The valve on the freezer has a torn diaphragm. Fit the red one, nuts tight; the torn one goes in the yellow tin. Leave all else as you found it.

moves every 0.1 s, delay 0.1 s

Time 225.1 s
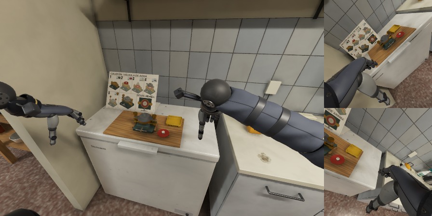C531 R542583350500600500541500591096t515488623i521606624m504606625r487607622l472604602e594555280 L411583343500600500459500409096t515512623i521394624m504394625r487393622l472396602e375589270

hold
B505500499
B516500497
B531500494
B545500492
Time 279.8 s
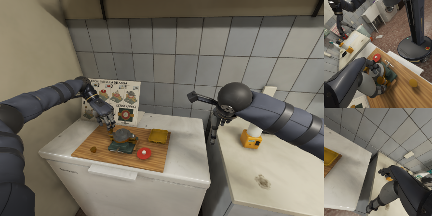C531 R551583344500600500541500591096t515488623i521606624m504606625r487607622l472604602e603555273 L430602377500600500414500551043t515482624i524425626m506424625r490460566l479461560e395550315

L505502504500508500500
L501500501500502500500
hold
hold
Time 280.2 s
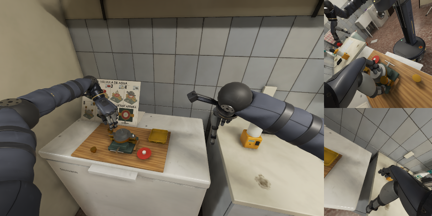C531 R551583344500600500541500591096t515488623i521606624m504606625r487607622l472604602e603555274 L433603379500600500419500559043t515482624i524425626m506424625r490460566l479461560e402549321

L500507500t500495500i500506500m500505500
L500514500
L500515500t500495500i500506500m500505500
L500513500t500496500i500506500m500505500
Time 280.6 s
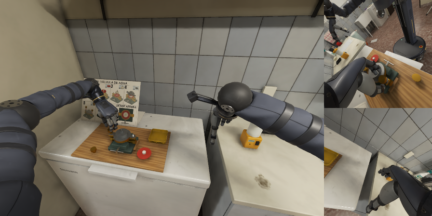C531 R551583344500600500541500591096t515488623i521606624m504606625r487607622l472604602e603555274 L433607379500600500419500559034t515479624i524430626m506429625r490460566l479461560e402551321

L500509499t500496500i500506500m500505500
L500506499t500496500i500506500m500505500
Lt500496500i500506500m500505500
Lt500495500i499501500m500505500
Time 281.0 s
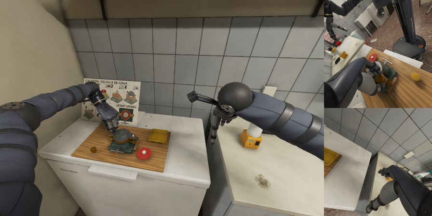C531 R551583344500600500541500591096t515488623i521606624m504606625r487607622l472604602e603555274 L433611378500600500419500559024t515474624i524436626m506434626r490460566l479461560e402552321

Lt500495500m500501500
Lt500490498i499507498m500505498r500500499l500500499
Lt501481494i498513496m500509496r500500497l501500497
Lt501481493m500510495
Lt501480493i498514496m500512495r500500497
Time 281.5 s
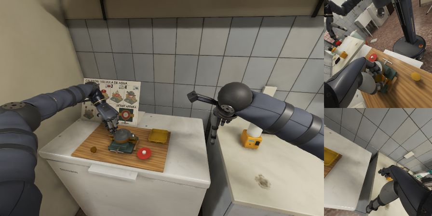C531 R551583344500600500541500591096t515488623i521606624m504606625r487607622l472604602e603555274 L433611378500600500419500559019t515471624i524437626m506436625r490460564l479461558e402552321

L500500500501498500500r500500497l501500497
L500500500501490500500m499511496
L500500500500480500500r500500497
L499500501500466500500t502480494i497512496r500500497l500500498e473500476
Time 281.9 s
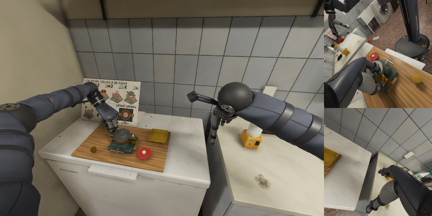C531 R551583344500600500541500591096t515488623i521606624m504606625r487607622l472604602e603555274 L433611378500600500414500550018t514471624i525439626m506437625r490460561l479461555e400552319

L500500501500453500500t504477492i497513495m500512495l500500498
L500500500500447500500t505474491i496514495m500513495r500499498l500500498
L499500500500446500500t505472489i496516494m500514494l500499498
L499500500501450500500m499514494
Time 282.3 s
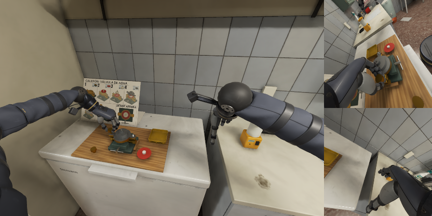C531 R551583344500600500541500591096t515488623i521606624m504606625r487607622l472604602e603555274 L433611378499600500401499484018t514471624i524439626m506437625r491460558l479461553e386554306

L499500500501455500500r499499499
L499500500501457500500l500499499
L499500501500458500500
L499500500500459500500t505472490r500499499
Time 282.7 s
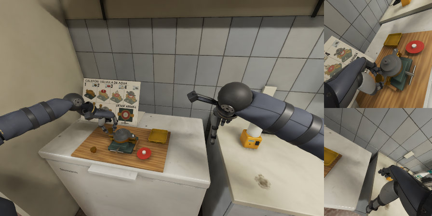C531 R551583344500600500541500591096t515488623i521606624m504606625r487607622l472604602e603555274 L433610378499600500433500426018t514471624i524439626m506437625r490459557l478459551e377559294

L499500500500459500500
L499500500500457500500
L499500500500456500500
L499501500500454500500
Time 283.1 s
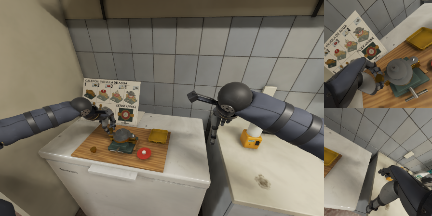C531 R551583344500600500541500591096t515488623i521606624m504606625r487607622l472604602e603555273 L433610378500600500488500401018t515471624i524438626m506437625r490458556l478459551e377559292

L499501500500449500500
L499500500500444500500e528479538
L499500500499442500500
L499500500499441501500e540479542
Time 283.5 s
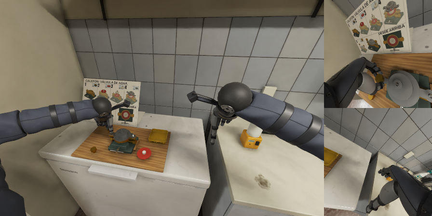C531 R551583344500600500541500591096t515488623i521606624m504606625r487607622l472604602e603555274 L433611379501600501560500420018t515471624i524439626m506438625r490458556l478459551e384554304

L500500499499440501500
L499500499500440500500
L499500499500441500500e537496527
L500500499500445500500
